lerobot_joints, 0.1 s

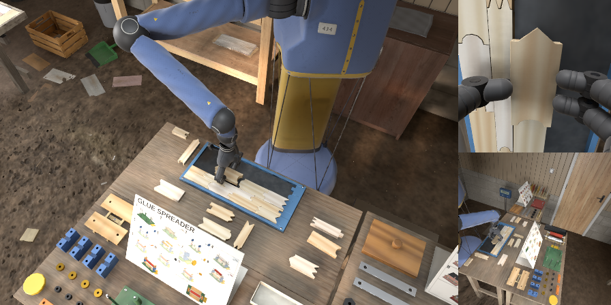R joints 94 68 -121 125 -66 -15 -9, 521 -420 51, 0 0 -100, -89 46 0, 44, tips 0 -35 160, 15 32 160, -15 32 160. Torso joints 781. Base. Camera 1330 -368 1326, -58 -3 -81, -4 100 -1
{"j1.pos": 94.4, "j2.pos": 68.2, "j3.pos": -121.5, "j4.pos": 125.4, "j5.pos": -66.3, "j6.pos": -14.6, "j7.pos": -8.6, "grip.pos": 29, "thumb_x.pos": 0.0, "thumb_y.pos": -35.2, "thumb_z.pos": 159.7, "index_x.pos": 15.2, "index_y.pos": 31.5, "index_z.pos": 160.2, "middle_x.pos": -15.2, "middle_y.pos": 31.5, "middle_z.pos": 160.2, "t1.pos": 781.0, "forward.pos": 0.0, "left.pos": 0.0, "turn_left.pos": 0.0}

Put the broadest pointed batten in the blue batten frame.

{"j1.pos": 93.8, "j2.pos": 67.9, "j3.pos": -121.5, "j4.pos": 124.9, "j5.pos": -65.7, "j6.pos": -14.9, "j7.pos": -8.9, "grip.pos": 19, "thumb_x.pos": 0.0, "thumb_y.pos": -29.2, "thumb_z.pos": 157.6, "index_x.pos": 15.2, "index_y.pos": 26.7, "index_z.pos": 158.8, "middle_x.pos": -15.2, "middle_y.pos": 26.7, "middle_z.pos": 158.8, "t1.pos": 781.0, "forward.pos": 0.0, "left.pos": 0.0, "turn_left.pos": 0.0}
